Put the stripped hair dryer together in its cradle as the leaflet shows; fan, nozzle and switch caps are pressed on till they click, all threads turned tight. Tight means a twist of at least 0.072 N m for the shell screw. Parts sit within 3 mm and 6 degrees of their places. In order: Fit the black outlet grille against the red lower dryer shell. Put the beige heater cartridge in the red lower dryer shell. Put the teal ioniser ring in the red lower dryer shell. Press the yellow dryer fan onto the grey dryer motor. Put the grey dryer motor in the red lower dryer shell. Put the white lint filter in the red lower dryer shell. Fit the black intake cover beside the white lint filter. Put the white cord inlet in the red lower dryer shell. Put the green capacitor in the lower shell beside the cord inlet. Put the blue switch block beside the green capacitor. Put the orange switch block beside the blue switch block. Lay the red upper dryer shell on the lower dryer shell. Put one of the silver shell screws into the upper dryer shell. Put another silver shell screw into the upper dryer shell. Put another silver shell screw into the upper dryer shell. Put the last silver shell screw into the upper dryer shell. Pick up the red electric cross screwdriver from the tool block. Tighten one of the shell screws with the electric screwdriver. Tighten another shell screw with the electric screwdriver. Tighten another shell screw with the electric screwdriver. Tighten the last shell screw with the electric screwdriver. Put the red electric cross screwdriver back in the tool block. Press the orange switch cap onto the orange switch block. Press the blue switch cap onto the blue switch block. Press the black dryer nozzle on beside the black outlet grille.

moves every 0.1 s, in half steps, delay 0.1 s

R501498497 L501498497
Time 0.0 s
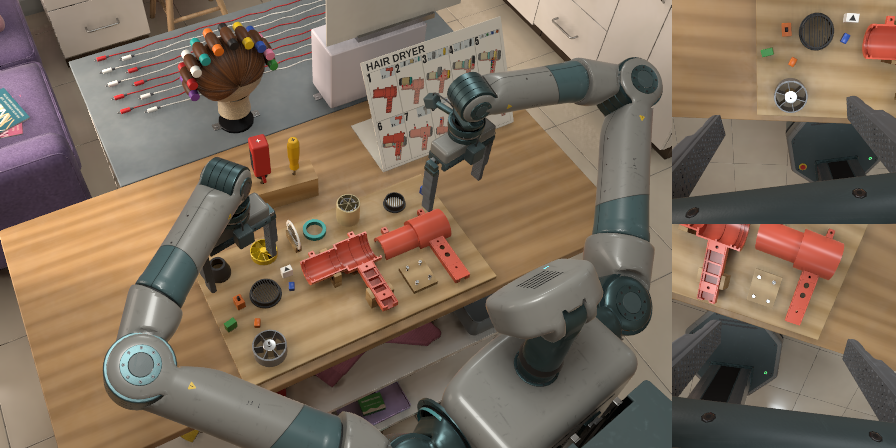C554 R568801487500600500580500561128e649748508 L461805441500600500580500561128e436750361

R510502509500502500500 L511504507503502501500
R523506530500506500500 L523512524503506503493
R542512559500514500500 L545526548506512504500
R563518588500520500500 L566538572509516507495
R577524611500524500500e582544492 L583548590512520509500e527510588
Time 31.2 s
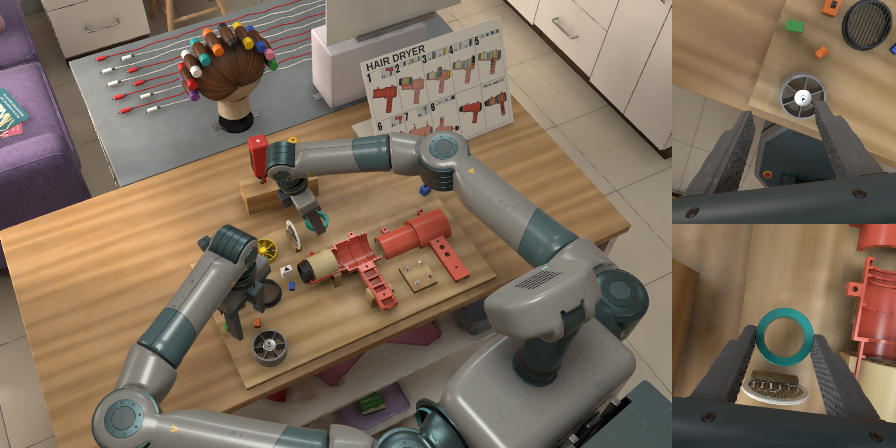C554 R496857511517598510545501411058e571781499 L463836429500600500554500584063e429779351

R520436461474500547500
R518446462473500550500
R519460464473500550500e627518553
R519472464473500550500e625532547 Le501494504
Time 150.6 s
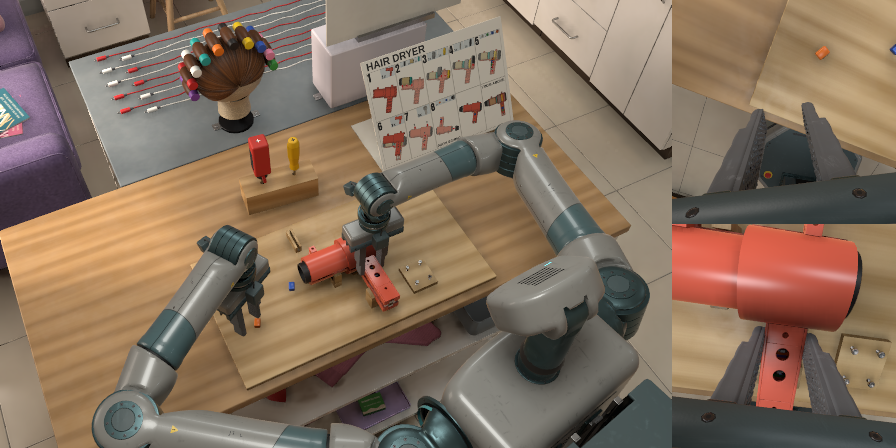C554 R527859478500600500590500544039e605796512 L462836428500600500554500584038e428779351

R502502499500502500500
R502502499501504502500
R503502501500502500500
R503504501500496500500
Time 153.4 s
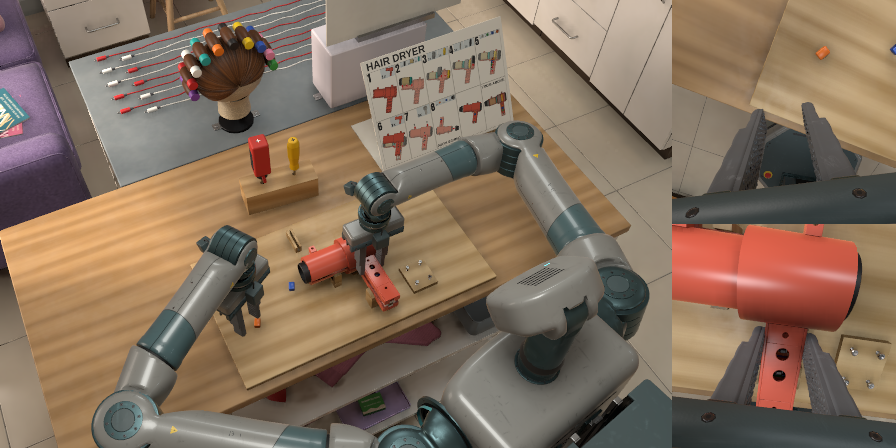C554 R527859478499600500590501544039e606796512 L462836428500600500554500584038e428779351

R503504497500496500500
R501502497500494500500
R499502498
R499504498500502500500
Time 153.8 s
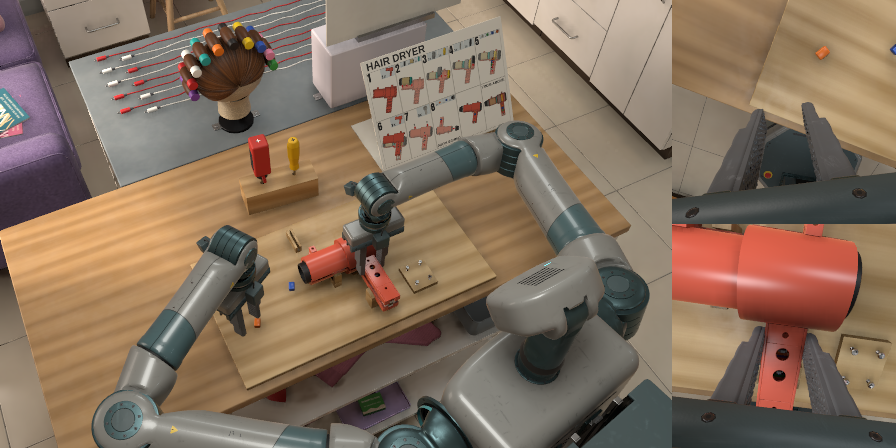C554 R527859478499600500589501545039e605796512 L462836428500600500554500584038e428779351

R499504496500506500500
R497502499
R497502499500498500500
R501502502500494500500
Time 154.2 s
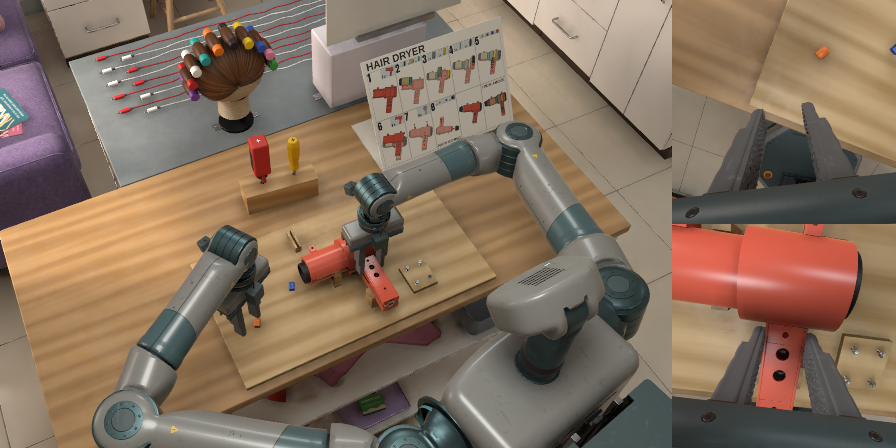C554 R527859478500600500590500543039e605796512 L462836428500600500554500584038e428779351

R501504502
R503502501500500500500
R505502502500504500500
R505502502500506500500
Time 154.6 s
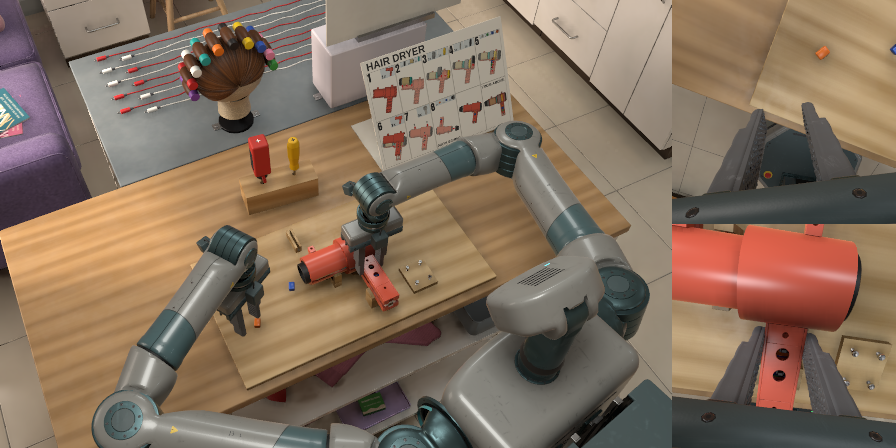C554 R527859478500600500590500545039e605796512 L462836428500600500554500584038e428779351

R507504502500504500500
R506504500500498500500
R508502499500492500500
R508502499500494500500
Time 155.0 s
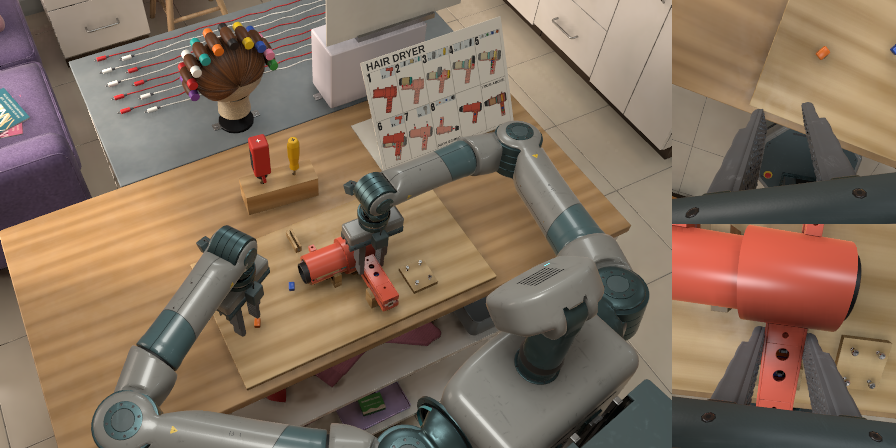C554 R527859478500600500590500544039e605796512 L462836428500600500554500584038e428779351

R510504499500500500500
R507504495500506500500
R505504496
R502502495499500498500
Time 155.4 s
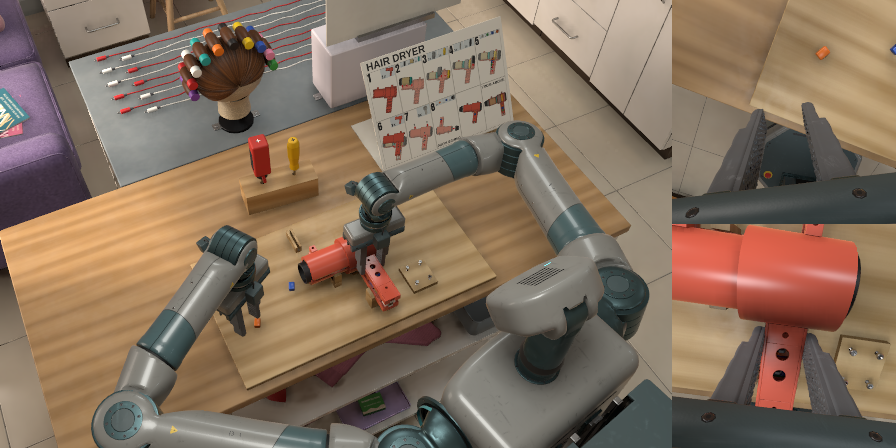C554 R528859478499600500590501544039e606796513 L462836428500600500554500584038e428779351

R502504495499496498500
R502504493500494500500
R500502494500496500500
R498502494500502500500
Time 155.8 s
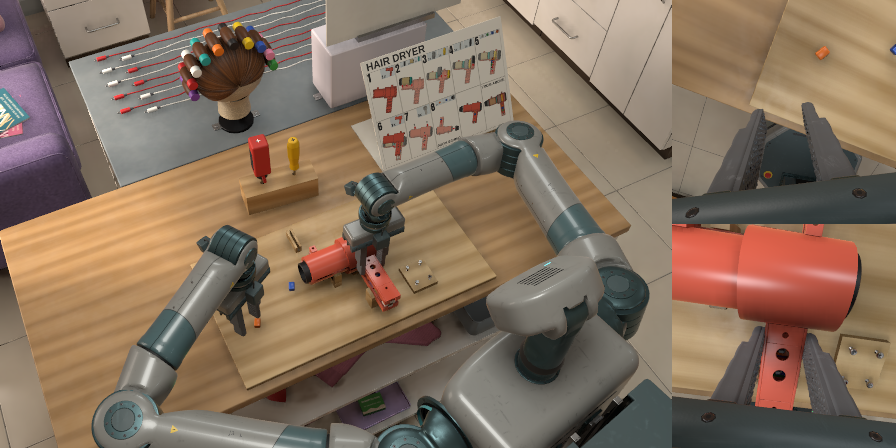C554 R528859478500600500589500545039e605796512 L462836428500600500554500584038e428779351

R497504492498506501500
hold
R497502497
R497502499498498501500
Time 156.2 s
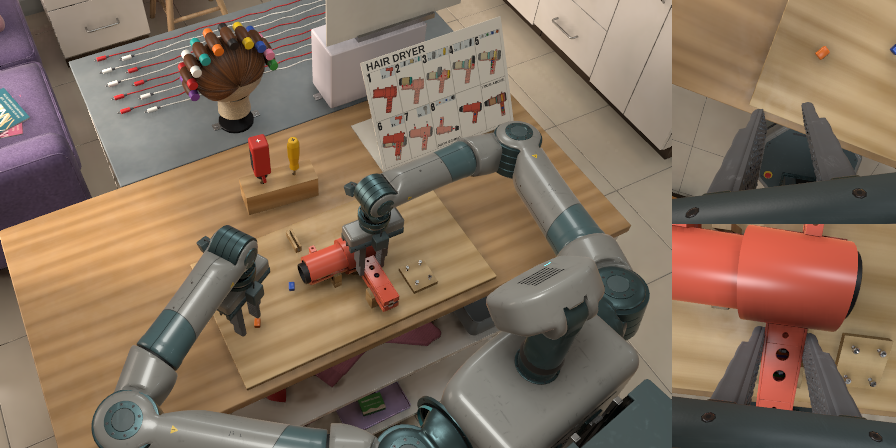C554 R527859478500600500590500543039e605796512 L462836428500600500554500584038e428779351

R499502498498494501500
R500504500500492500500
R501502502500498500500
R499502503500502500500
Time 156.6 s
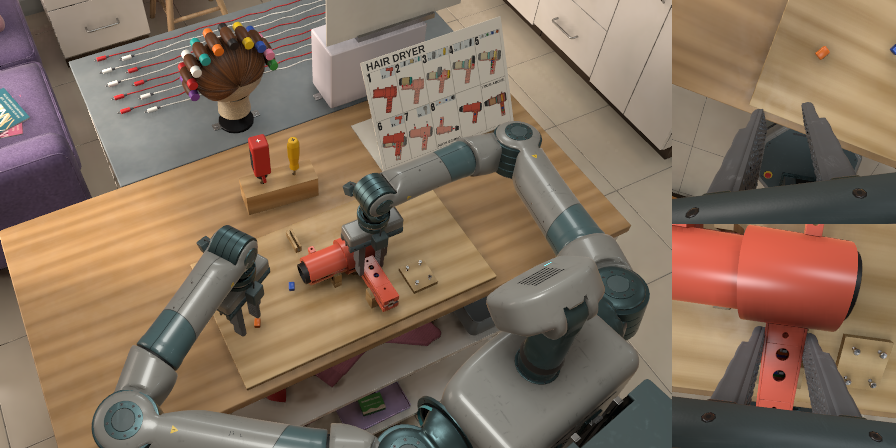C554 R527859478500600500589500545039e605796512 L462836428500600500554500584038e428779351

R501502502500504500500
R503504503
R505502502
R506502504500500500500
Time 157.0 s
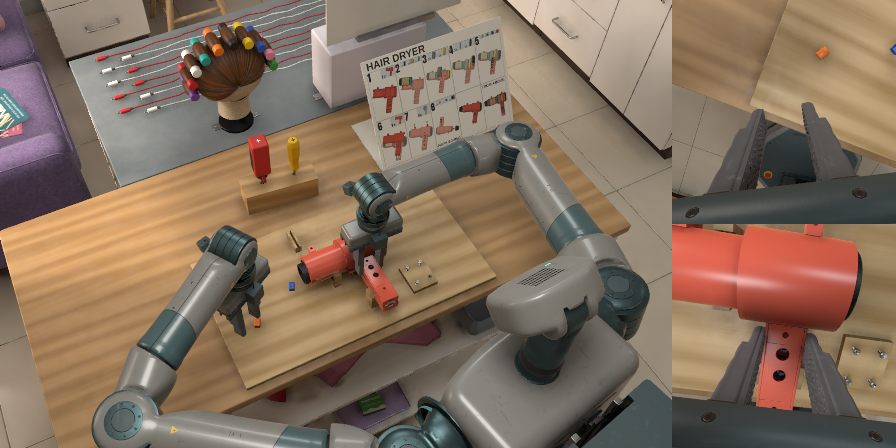C554 R527859478500600500590500544039e605796512 L462836428500600500554500584038e428779351

R506504504500496500500
R508504504500494500500
R507502502500496500500
R504502499500502500500
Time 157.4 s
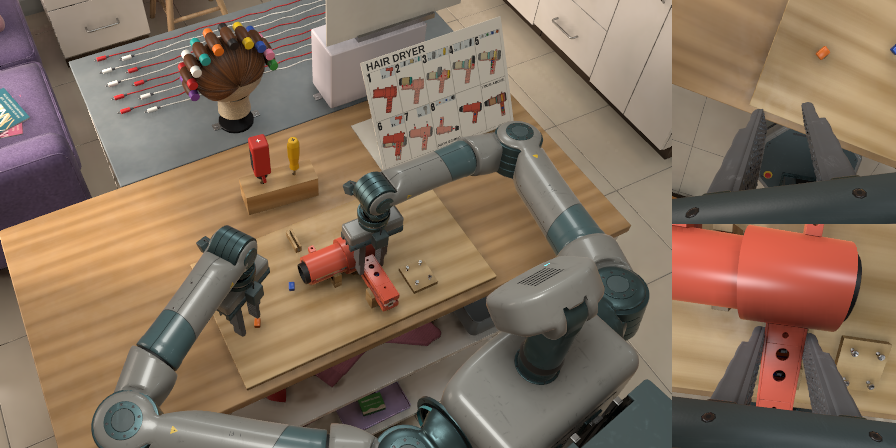C554 R527859478499600499589501545039e606796512 L462836428500600500554500584038e428779351

R503504497500506500500
R505504496
R503502497500500500500
R503502497500494500500
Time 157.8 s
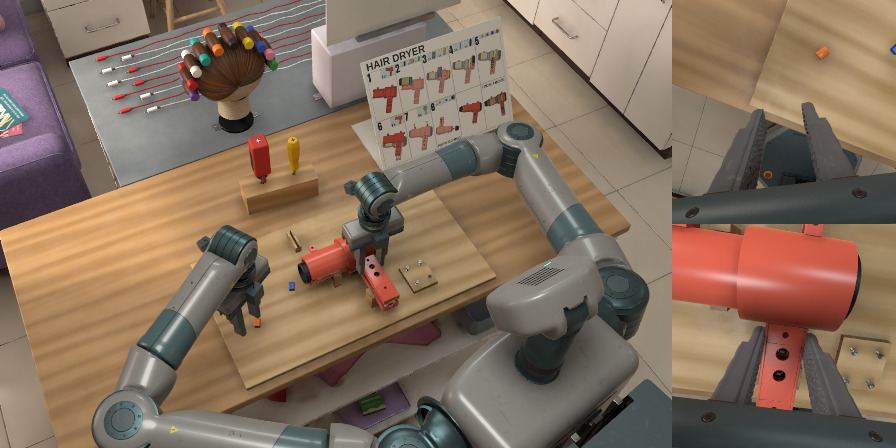C554 R527859478499600500590501544039e606796512 L462836428500600500554500584038e428779351

hold
R501504497500498500500
R501504497500506500500
hold
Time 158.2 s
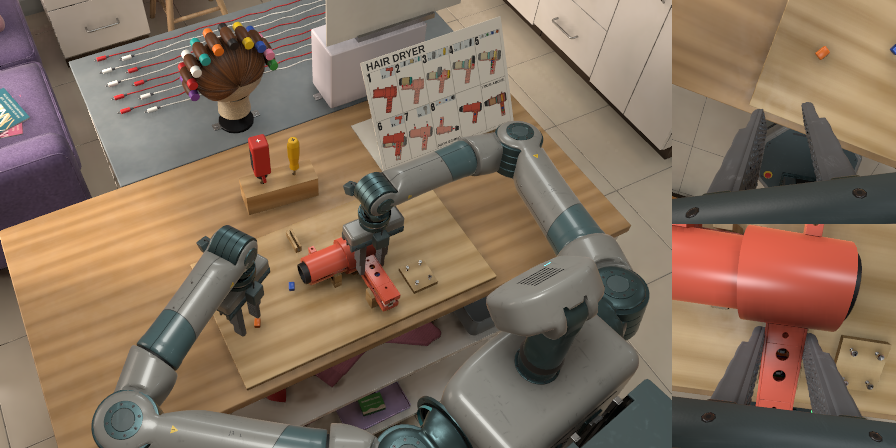C554 R527859478500600500589500545039e605796512 L462836428500600500554500584038e428779351

R501502497500504500500
R500502500500496500500
R500502500500494500500
R502504499500496500500
